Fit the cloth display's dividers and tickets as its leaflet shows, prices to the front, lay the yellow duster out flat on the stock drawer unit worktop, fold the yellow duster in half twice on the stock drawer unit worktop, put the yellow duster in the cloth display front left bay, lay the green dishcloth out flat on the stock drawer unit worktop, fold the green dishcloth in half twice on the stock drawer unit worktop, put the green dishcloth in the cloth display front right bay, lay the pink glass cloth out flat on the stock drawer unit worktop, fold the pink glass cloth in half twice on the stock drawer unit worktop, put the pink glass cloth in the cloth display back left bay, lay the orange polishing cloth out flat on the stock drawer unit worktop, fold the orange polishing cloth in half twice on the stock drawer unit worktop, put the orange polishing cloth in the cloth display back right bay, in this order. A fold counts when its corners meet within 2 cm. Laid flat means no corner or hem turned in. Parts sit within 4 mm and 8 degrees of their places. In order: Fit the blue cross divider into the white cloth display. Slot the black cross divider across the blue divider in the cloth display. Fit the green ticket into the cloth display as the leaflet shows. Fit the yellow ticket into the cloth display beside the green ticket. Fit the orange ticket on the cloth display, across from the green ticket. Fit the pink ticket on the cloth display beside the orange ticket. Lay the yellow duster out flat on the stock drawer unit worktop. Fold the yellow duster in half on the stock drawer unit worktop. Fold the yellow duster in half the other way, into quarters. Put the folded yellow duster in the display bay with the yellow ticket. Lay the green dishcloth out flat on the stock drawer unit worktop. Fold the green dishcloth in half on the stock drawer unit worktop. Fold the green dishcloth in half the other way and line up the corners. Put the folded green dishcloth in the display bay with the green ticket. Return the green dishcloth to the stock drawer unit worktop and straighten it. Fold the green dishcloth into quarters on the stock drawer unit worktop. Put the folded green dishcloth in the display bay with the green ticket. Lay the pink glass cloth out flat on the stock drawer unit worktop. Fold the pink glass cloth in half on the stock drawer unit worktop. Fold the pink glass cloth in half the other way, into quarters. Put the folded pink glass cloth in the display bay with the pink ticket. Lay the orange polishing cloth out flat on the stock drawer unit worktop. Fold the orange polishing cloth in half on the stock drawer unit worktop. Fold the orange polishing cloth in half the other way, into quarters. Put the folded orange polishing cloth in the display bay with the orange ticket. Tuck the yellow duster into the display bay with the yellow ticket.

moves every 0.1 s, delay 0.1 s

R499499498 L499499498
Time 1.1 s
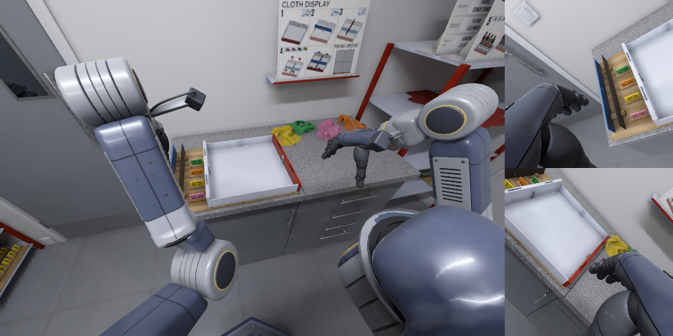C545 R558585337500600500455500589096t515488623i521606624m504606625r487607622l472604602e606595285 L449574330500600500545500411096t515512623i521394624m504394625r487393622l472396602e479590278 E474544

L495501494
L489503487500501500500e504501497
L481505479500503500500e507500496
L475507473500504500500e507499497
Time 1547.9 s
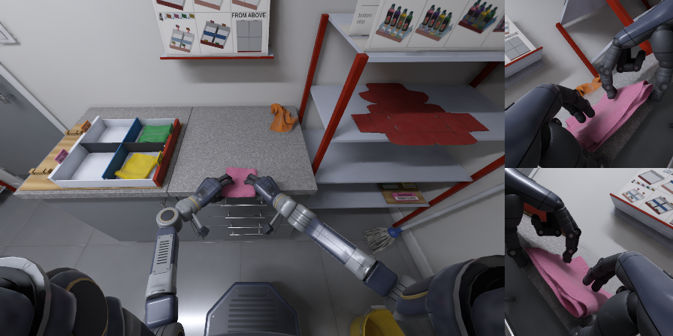C552 R500659347458577548450436558052t515514625i524581626m506581625r491541566l479539560e589625253 L474659346543574552453567443052t515486624i523420625m506418625r490460566l479461559e453633232 E500552

R497495495t500504500i500495500m500495500 L503496495i500505500m500505500
R497496495t500507500i500494500m500492500 L503496495t500493500i500508500m500508500r501500500
R497497496t500509500i500494500m500495500 L502497496t500490500i500504500
R498497496i500494500m500492500 L501497497t500489500i500507500m500509500
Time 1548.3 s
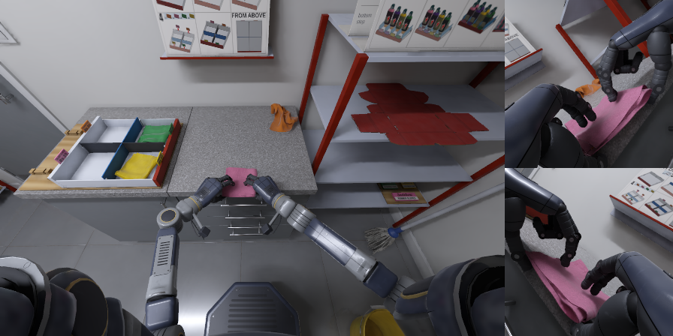C552 R499657346458577548450436558040t515519625i524574626m506574625r491541566l479539560e588625252 L475657345542574552453567443041t515482624i523426625m506426625r490460566l479461560e454633231 E500552

R499497496i500494500 L501497497t500491500i500504500m500505500
R499498496t500504500i500494500m500492500 L501498496t500496500i500508500m500505500
R499498497t500504500i500494500 L500498496t500496500i500504500m500505500
R500497497t500505500i500494500m500495500 L500498497t500496500i500507500m500505500
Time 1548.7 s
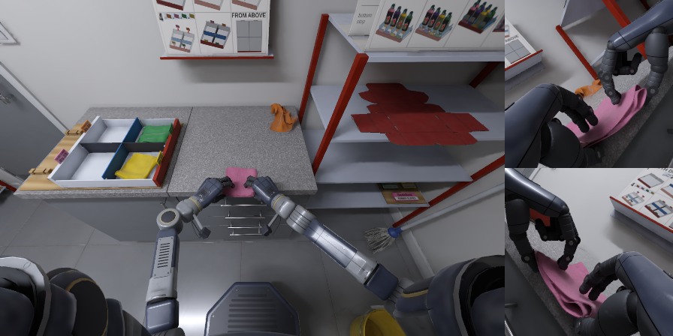C552 R498656345458577548450436558023t515527625i524565626m506564625r491541566l479539560e588625251 L476656344543574552453567443021t515471625i524434625m506434626r490460566l479461560e455633229 E500552

R501498497t499505500i500494500m500495500 L499499497m500506500
Rt499505500i500495500m500495500 L499499497t500495500i500505500m500505500
R501500498t500505500 Lt500499500i500501500m500501500
Rt501507498i499495498m500496498l500500499 Lt500493498i500503499m500503498r500500499l500500499
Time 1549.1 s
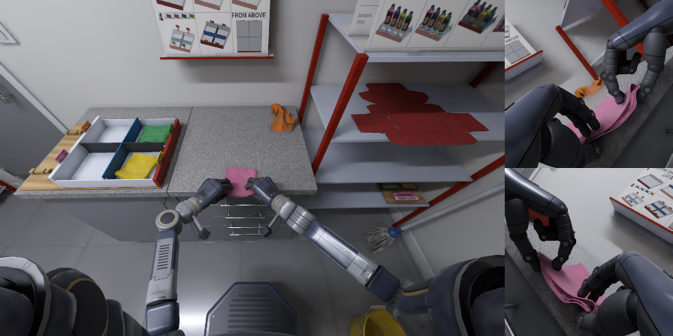C552 R499656344458577548450436558011t515533625i524559626m506559626r491541566l479539560e589625251 L476656343542574552453567443010t516466625i524440625m506441626r490460566l479461560e455632229 E500552

R500499499t501514495i499491497m500493497r499500497l500500498 Lt501486495i499507498m500507497r500500497l500500497
Rt502517493i498490496m499491496l500500497 Lt501482493i499509497m499509496
Rt502516494i498490497r500500497 Lr500500497l501500497
Rr500500497l501500497 Lr500500497l501500497
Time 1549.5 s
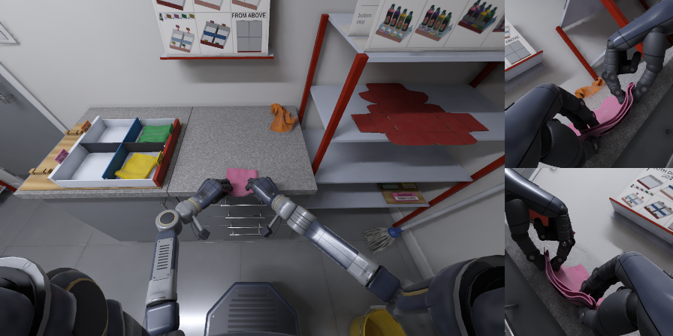C552 R499656344458577548450436558003t515538623i523556625m506555624r490541563l479539557e589625251 L476656343543574552454568443002t515460623i524442625m506443624r491460564l479461557e455632229 E500552

hold
Rm500493497r500500497l501501498 Lr499500497l500500498
Rr500500497l500500498 Lr499500497l500500498
Rt502516494l500500498 Ll500500498
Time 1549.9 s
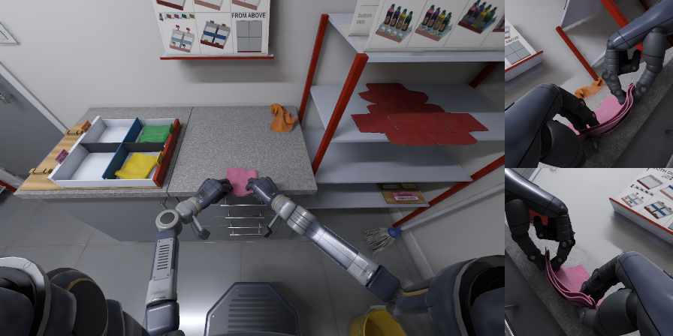C552 R499656344458577548450436558003t515538623i523555625m506555624r490540560l479540554e589625251 L476656343543574552454568443002t515460623i524442625m506443624r490460560l479461554e455632229 E500552

Rr500501497l500500498 Lr500499498l500499498
Lr500499498
Rl500501499
Ri499490496r499501499 Lr500499499l500499499
Rl500501499
Rr500501499l500501499 Lr500499499l500499499
Rr500502499 Lr500499499
Ri497491497 Lr500499499
R500497499499500499500 L499497500499499501500r499498499
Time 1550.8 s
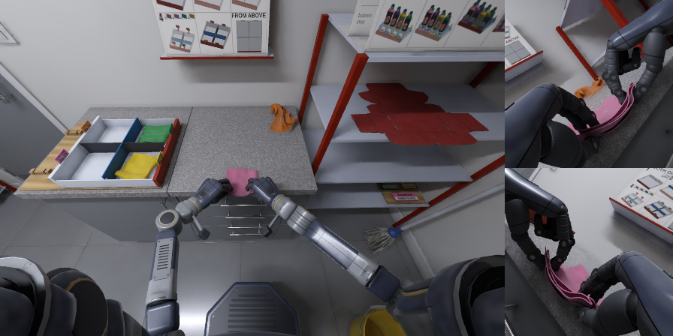C552 R499656344458577548450436558002t515538623i525555625m506555624r490542556l478541551e589625251 L476656343543574552454568443002t515460623i524442625m506443624r490458556l478459551e455632229 E500552

R500494500 L499493500
R500490500498500498500m499492497 L499490500498500501500
R500488500497500498500t502516494 L499488501497500502500
R500487502497500497500 L499486502497500503500
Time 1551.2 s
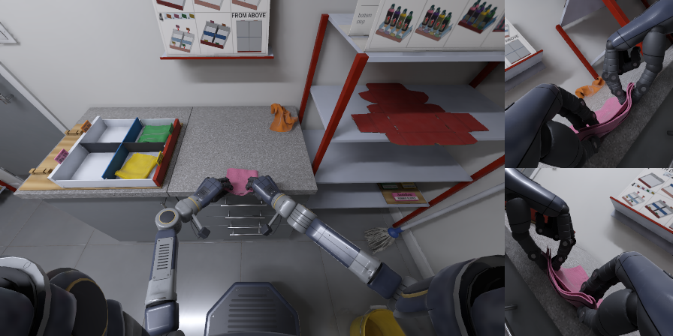C552 R498653344460579546449439560002t515538623i523555626m506555625r490543556l478541551e592623255 L476653343541576551453565441002t515460623i524442625m506444624r490457556l478458551e455633229 E500552

R501486503497500497500t502517494i498490496 L500486503497500503500
R501486504497500497500 L500487504497500503500
R500487505497500497500 L499487505497500502500
R499489504498500498500m500492496 L499489504498500502500
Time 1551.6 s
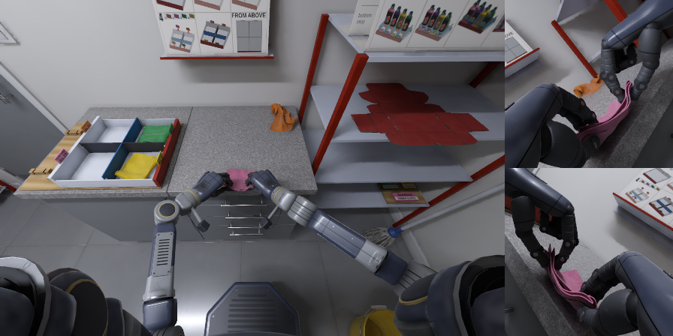C552 R499648346463583542446444563002t515538624i523555626m505554625r490543556l478541551e595618263 L476648345538580547450560438002t516460623i524442625m506444624r489457556l478458551e452633232 E500552

R500492502499500499500 L499493503498500502500
L499495501
hold
hold
